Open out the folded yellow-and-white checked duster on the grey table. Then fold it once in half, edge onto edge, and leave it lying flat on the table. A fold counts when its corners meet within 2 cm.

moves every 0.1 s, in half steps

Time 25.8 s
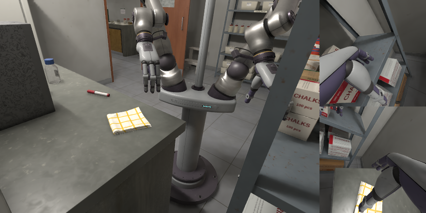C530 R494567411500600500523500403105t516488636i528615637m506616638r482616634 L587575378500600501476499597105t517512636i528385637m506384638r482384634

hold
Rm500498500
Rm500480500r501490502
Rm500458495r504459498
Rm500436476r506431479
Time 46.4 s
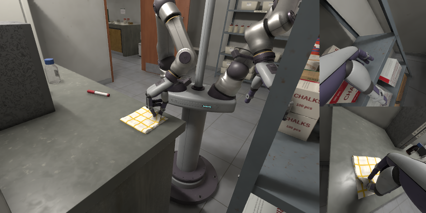C530 R500600410502600500402502483000t517537637i523561638m506536599r489530588 L587575378500600501476499597105t517512636i528385637m505384638r482384634

Rt500505500i500495500
Rt500505500i500495500
Rt500506500i500495499
Rt499507500i499495499
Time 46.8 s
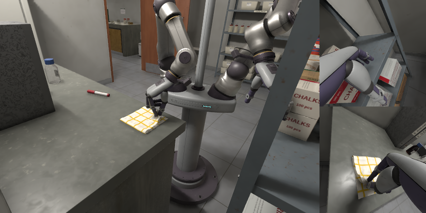C530 R500600410502600500402502483000t517539638i523555638m506537599r489530588 L587575378500600501476499597105t517512636i528385637m506384638r482384634

Rt499508499
Rt499509499
Rt499511499
Rt499509497i499495498
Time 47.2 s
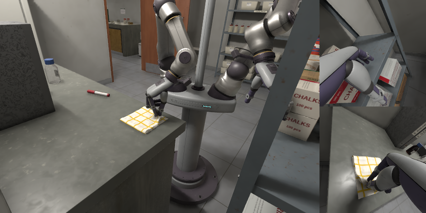C530 R500600410502600500402502483000t517540639i523555638m505537599r489530588 L587575378500600501476499597105t517512636i528385637m506384638r482384634

Rt500515495i499489496m500498495r500499496
Rt501520493i499483493r500498495
Rt501521493i499483493m500498495r500498495
Rt501520493m500498495r500499495
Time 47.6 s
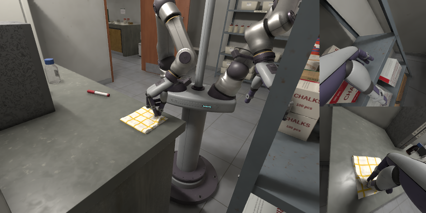C530 R500600410502600500402502483000t517542639i523555638m505537598r489529584 L587575378500600501476499597105t517512636i528385637m505384638r482384634

Rr500499495
Rm500498495r500499495
Rr500499495
Rm500498495r500499495
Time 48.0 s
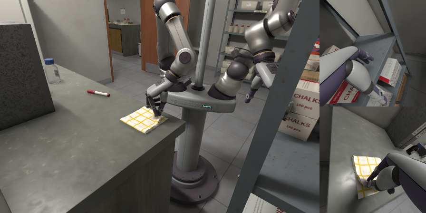C530 R500600410502600500402502483000t517542638i523555638m506537597r489528578 L587575378500600501476499597105t517512636i528385637m506384638r482384634

Rr500499495
Rr500500496
Rr500500497
Rr500501497
hold
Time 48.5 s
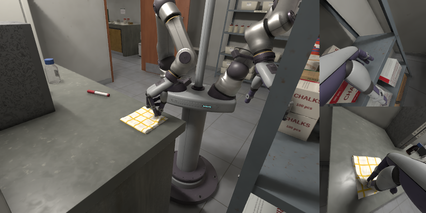C530 R500600410502600500402502483000t517542638i523555638m505537597r489528571 L587575378500600501476499597105t517512636i528385637m505384638r482384634

Rm500498495
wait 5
R497492495
R492486491
R490480487
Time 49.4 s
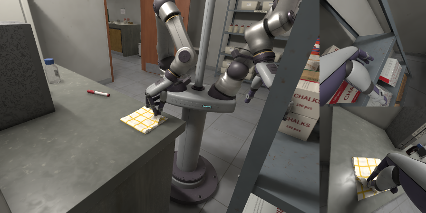C530 R499598409502600500402502483000t517542638i523555638m505537597r489528570 L587575378500600501476499597105t517512636i528385637m506384638r482384634

R489476485m500498495
R490480487
R491484489
R495490493
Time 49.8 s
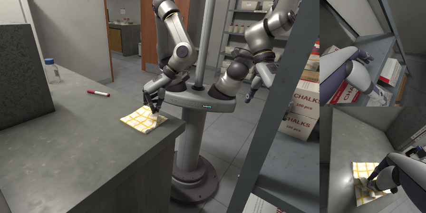C530 R497594406502600500402502483000t517542638i523555638m506537596r489528570 L587575378500600501476499597105t517512636i528385637m506384638r482384634

R498496499
Rm500498495
hold
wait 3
R495492491500494500500m500498495
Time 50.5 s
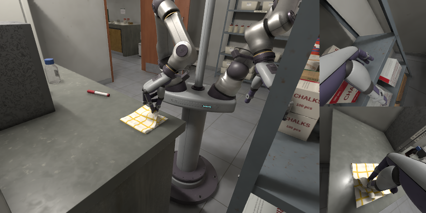C530 R497594406502600500402502483000t517542638i523555638m505537596r489528570 L587575378500600501476499597105t517512636i528385637m506384638r482384634

R488480480500486500500
R477466465500474500500
R468458455500466500500
R460462448500462500500
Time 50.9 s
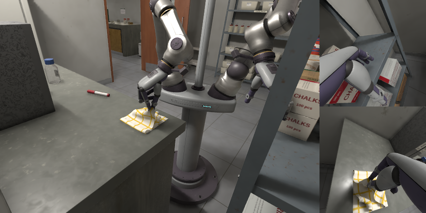C530 R492587399502600501406502466000t517542638i523555638m506536596r489528570 L587575378500600501476499597105t517512636i528385637m506384638r482384634

R454470446499462502500m500498495
R450482445499462502500
R448492443497462500500
R450506445497462500500
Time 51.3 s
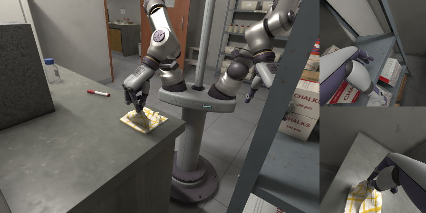C530 R481583387501600501420501440000t516542638i523554638m506536596r489528570 L587575378500600501476499597105t517512636i528385637m506384638r482384634

R451518446497462500500
R454530449498464499500
R456534453497466500500
R463538461497468500500
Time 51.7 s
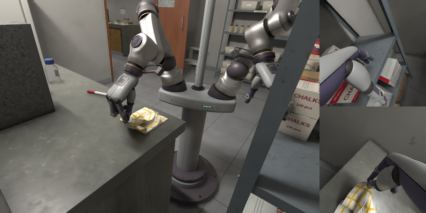C530 R471588376500600501439501421000t516542638i523554638m505536596r489528570 L587575378500600501476499597105t517512636i528385637m506384638r482384634

R467542467497470500500
R472544471500472500500
R475542474500474500500m500498495
R480534478497480500500
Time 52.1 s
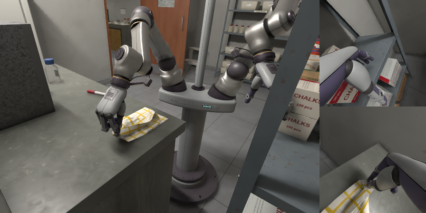C530 R465597370500600501458501409000t516542638i523554638m505536595r489528570 L587575378500600501476499597105t517512636i528385637m505384638r482384634

R486522486497486500500
R492508494
R497502497500498500500
hold
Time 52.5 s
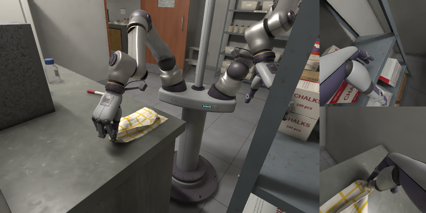C530 R462600368500600500464500407000t516542638i523554638m506537595r489528570 L587575378500600501476499597105t517512636i528385637m506384638r482384634

hold
hold
hold
R501506496t502517494i499487494m500499496r500500501
R501512493t501505497i500499499m500499498r500500507
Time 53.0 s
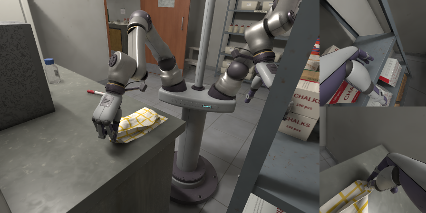C530 R463601367500600500464500407000t516542638i523554638m506537595r489528571 L587575378500600501476499597105t517512636i528385637m505384638r482384634

R501510493t500490499i501515501m500499501r500501510
R500502494t500483499i502521500m500500502r500502510
R501496496t499482500i502521500r500502510
R500490497t499490500i501510500m500501503r500502509
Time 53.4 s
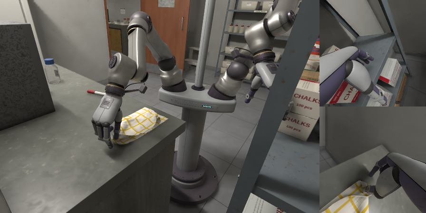C530 R463601366500600500464500407012t516527637i525576638m505536597r489530584 L587575378500600501476499597105t517512636i528385637m505384638r482384634

R501480498i500503500m500500502
R501470498
R502456501i500499500
R503448505
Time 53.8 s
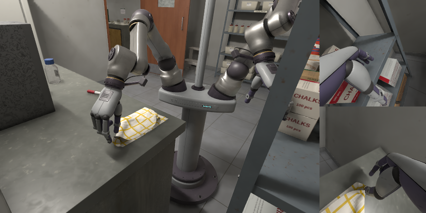C530 R463593366500600500464500407014t516526637i525576638m505536599r489531588 L587575378500600501476499597105t517512636i528385637m506384638r482384634

R522456524500504500500
R544470545500508500500
R556480560500510500500
R564486570501510498500
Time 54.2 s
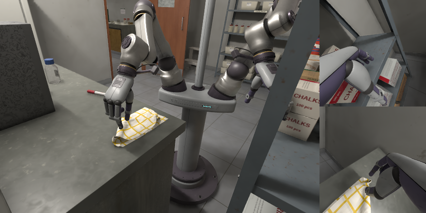C530 R473587376500600499458499409013t516526637i525576638m505536599r489531588 L587575378500600501476499597105t517512636i528385637m505384638r482384634

R567488572501510498500
R569490574501512498500
R566500574503514500500
R565510578503514500500
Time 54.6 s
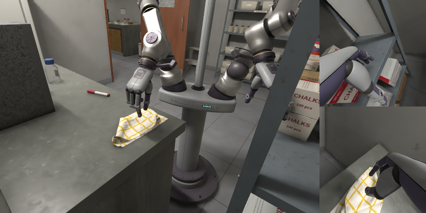C530 R488586392500600500450500413013t516526637i525576638m505536599r489531588 L587575378500600501476499597105t517512636i528385637m506384638r482384634

R563514577503514497500
R560516574503514497500
R552514562504512498500
R539510546503508500500
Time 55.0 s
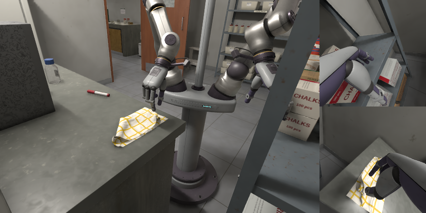C530 R500588407501600501442501418013t516526637i525576638m506536599r489531588 L587575378500600501476499597105t517512636i528385637m506384638r482384634

R521508525503504500500
hold
hold
hold
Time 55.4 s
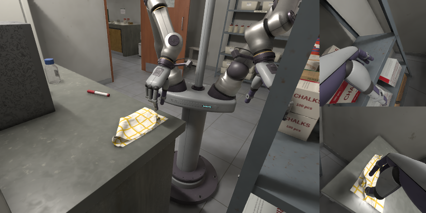C530 R501589409501600501441502419013t516526637i525576638m505536599r489531588 L587575378500600501476499597105t517512636i528385637m506384638r482384634

R500500500501510498500t500501500
R500502500500520500500
R501504498500528500500
R498504499500534500500
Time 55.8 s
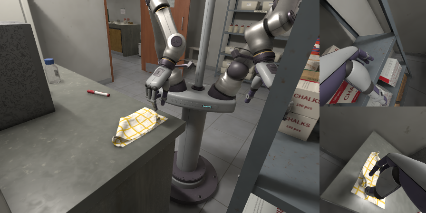C530 R501590409502600501429502430013t516527637i525576638m506536599r489531588 L587575378500600501476499597105t517512636i528385637m505384638r482384634

R498504499500538500500
R500504500502538501500
R501504498502538501500
R500504497500536500500
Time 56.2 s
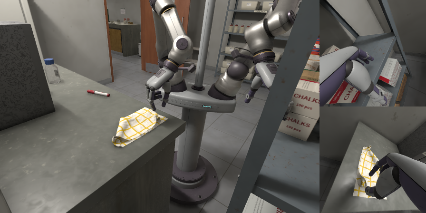C530 R501591409502600501412502453013t516527637i525576638m505536599r489531588 L587575378500600501476499597105t517512636i528385637m506384638r482384634

R500504497500536500500
R500504500500538503500
R500504500502538501500
R498504499500536500500
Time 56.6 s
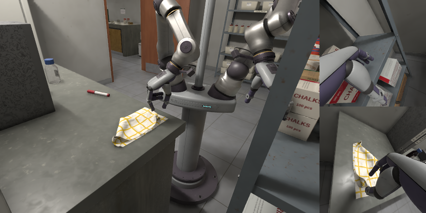C530 R501591408502600500402502480013t516527637i525576638m506536599r489531588 L587575378500600501476499597105t517512636i528385637m505384638r482384634

R500504497500536500500
R501504498500538500500
R500504500502536501500
R498504499502536501500
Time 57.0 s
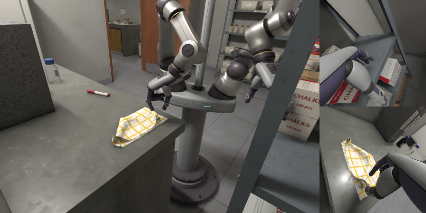C530 R501592408502600500400502508013t516527637i525576638m505536599r489531588 L587575378500600501476499597105t517512636i528385637m506384638r482384634

R498506499500536500500
R498510499500536500500
R500522500500526500500
R500536500500514500500
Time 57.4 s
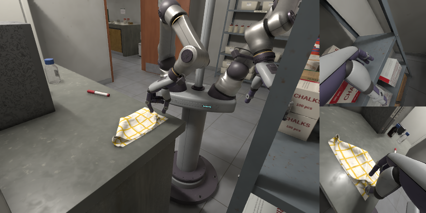C530 R501596408502600499405502530013t516527637i525576638m505536599r489531588 L587575378500600501476499597105t517512636i528385637m506384638r482384634

R500536500
R500534500
R500524500
R500518500
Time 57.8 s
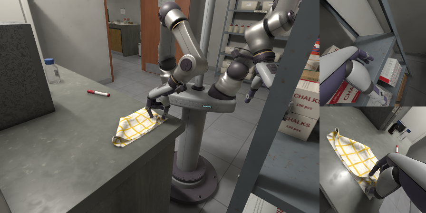C530 R501602408502600499405502531013t516527637i525576638m505536599r489531588 L587575378500600501476499597105t517512636i528385637m505384638r482384634

R500510500
hold
hold
Rt500503500i499496500
R500498500t500505500i499494500
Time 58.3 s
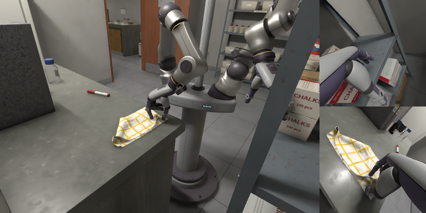C530 R501603408502600499405502531012t516527637i525575638m506536599r489531588 L587575378500600501476499597105t517512636i528385637m505384638r482384634

Rt500505500i499494500
Rt500505500i499494500
Rt500504500i499494500
Rt500505500i499494500
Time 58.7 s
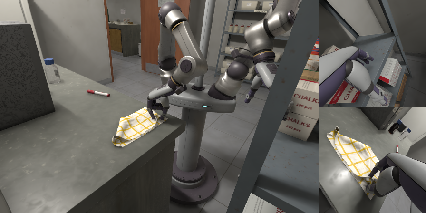C530 R501603408502600499405502531001t517533637i524567639m506536599r489531588 L587575378500600501476499597105t517512636i528385637m506384638r482384634

Rt500505500i499493500
Rt500505500i499493500
Rt500505500i500493500
Rt500506500i500493499
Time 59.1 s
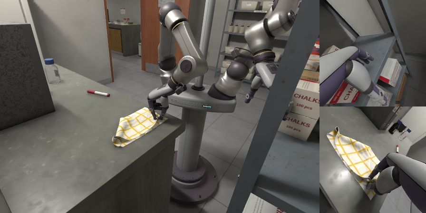C530 R501603408502600499405502531000t517537637i523559639m506537599r489531588 L587575378500600501476499597105t517512636i528385637m506384638r482384634

Rt499507499i499493498
Rt499508499
Rt499509499
hold
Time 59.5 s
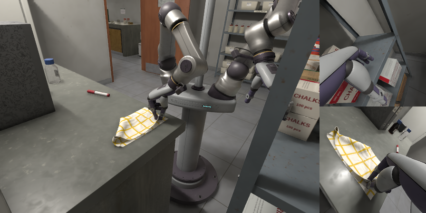C530 R501603408502600499405502531000t517539639i523556638m505537599r489531588 L587575378500600501476499597105t517512636i528385637m506384638r482384634

Rt500510498i500498499
Rt500510497i500495498r500500499
Rt500514495i499489496m500498495r500499496
Rt501519494i499484494r500498495
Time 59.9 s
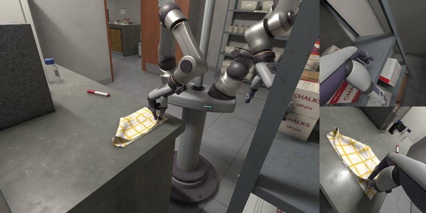C530 R501603408502600499405502531000t517540638i523556638m505537598r489530586 L587575378500600501476499597105t517512636i528385637m505384638r482384634

Rm500498495r500499495
Ri499484493m500498495r500499495
Rt501520493r500499495
R500498500m500498495r500499495
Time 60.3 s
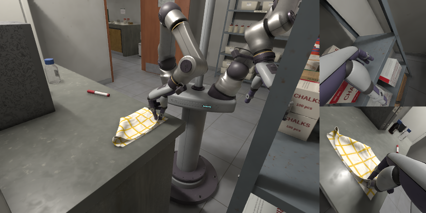C530 R501603408502600499405502531000t517541638i523556638m505537596r489528580 L587575378500600501476499597105t517512636i528385637m505384638r482384634

Rm500498495r500499495
Rm500498495r500499495
Rm500498495r500499495
Rm500498495r500500495
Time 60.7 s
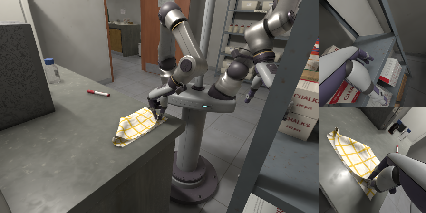C530 R501603408502600499405502531000t517541638i523556638m505536595r489527574 L587575378500600501476499597105t517512636i528385637m506384638r482384634

R500498500m500498495
Rm500498495r500501497
Rm500498495
Rm500498495
Rm500498495
Rm500498495
Rm500498495
Rm500498495
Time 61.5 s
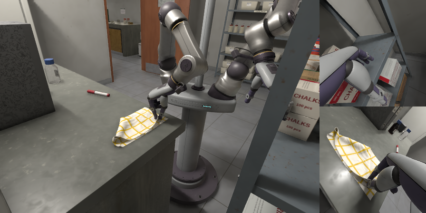C530 R501602408502600499405502531000t517541638i523556638m506534590r489528571 L587575378500600501476499597105t517512636i528385637m505384638r482384634

Rm500499495
R498498499m500499495
R496492499m500499495
R490484499m500499495
R483476499m500499495
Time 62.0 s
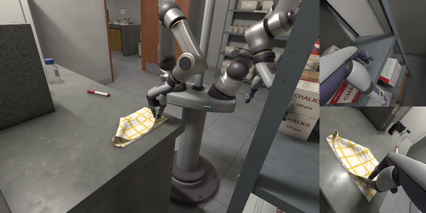C530 R499600408502600499405502531000t517541638i523556638m506533587r489528571 L587575378500600501476499597105t517512636i528385637m506384638r482384634

R480474499m500499495
R483474499m500499495
R488480498m500499495
R493490499m500499495
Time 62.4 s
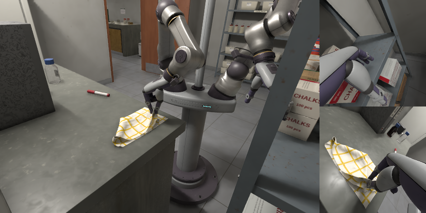C530 R496595408502600499405502531000t517541638i523556638m505533584r489528571 L587575378500600501476499597105t517512636i528385637m506384638r482384634

Rm500499495
Rm500499495
hold
R500498500
R493486496502498501500
R482470490500496500500
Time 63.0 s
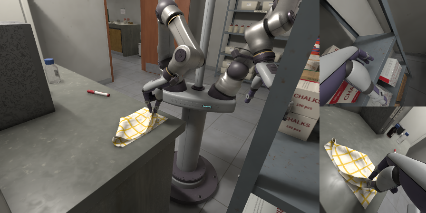C530 R495594407502600500405502530000t517541638i523556638m506532582r489528571 L587575378500600501476499597105t517512636i528385637m505384638r482384634

R469450484500492500500
R456434481500490500500
R447430476500490500500
R440432475499488502500
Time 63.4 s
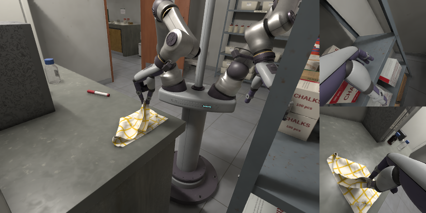C530 R486581403502600500403502524000t517541638i523556638m506532582r489528571 L587575378500600501476499597105t517512636i528385637m505384638r482384634

R431446476499488502500
R423454477499488502500
R418462476502488501500
R416462476499488502500
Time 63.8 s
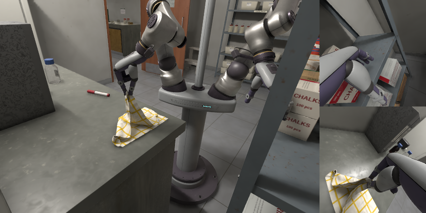C530 R470570398502600500401502515000t517541638i523556638m505532582r489528571 L587575378500600501476499597105t517512636i528385637m506384638r482384634

R416472476499488502500
R416482479499488502500
R415504480499490502500
R413520482499490502500
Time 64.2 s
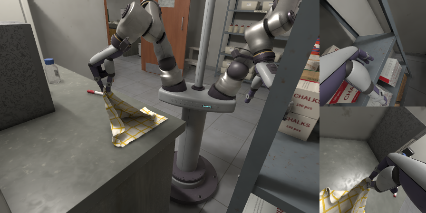C530 R451566394501600500400501506000t517541638i523556638m505532582r489528571 L587575378500600501476499597105t517512636i528385637m506384638r482384634

R415532483499488502500
R415538486499488502500
R423546495499488502500
R426554503499488502500
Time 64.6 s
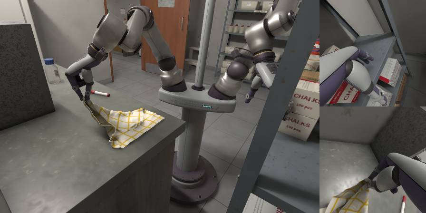C530 R433574391501600501400501497000t517541638i523556638m506532582r489528571 L587575378500600501476499597105t517512636i528385637m505384638r482384634

R436560517499488502500
R443568525499488502500
R454566529499490502500
R463564529500492500500
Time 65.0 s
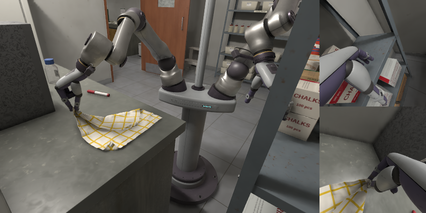C530 R420588396500600500401500489000t517541638i523556638m505532582r489528571 L587575378500600501476499597105t517512636i528385637m505384638r482384634

R472556526500492500500
R481548523497494500500
R489538519497494500500
R494524513500496500500
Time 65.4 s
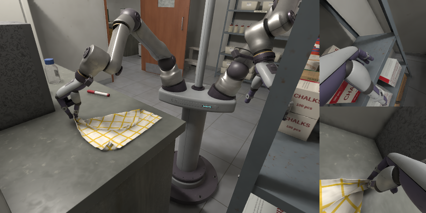C530 R415599401500600500401500483000t516541638i523556638m505532582r489528571 L587575378500600501476499597105t517512636i528385637m506384638r482384634

R498512506
hold
hold
hold
R493504499t503529489i498474487m500500499r500500501
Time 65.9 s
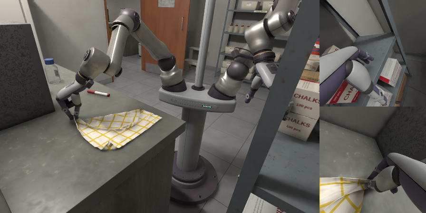C530 R415601402500600500401500483000t516541638i523556638m506532582r489528571 L587575378500600501476499597105t517512636i528385637m506384638r482384634

R487510500t505541479i497461476
R486512498t506545476i497457472m500500498
R486512498i497458472
R490508499t508531485i498472483m500500502r500500504
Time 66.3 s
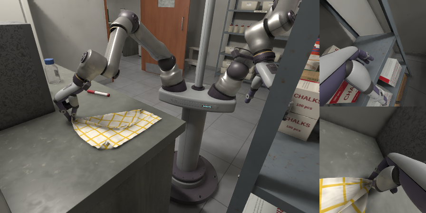C530 R412603401500600500401500483000t512545636i523553637m506533581r489528571 L587575378500600501476499597105t517512636i528385637m505384638r482384634

R494502500t506508496i500495496m500501506r500501510
R496500499t504492500i501515502m500502514r500501513
R496500499t504489501i501516501m500502510r500502512
R488500498t504487501i501515500m500502509r500502508
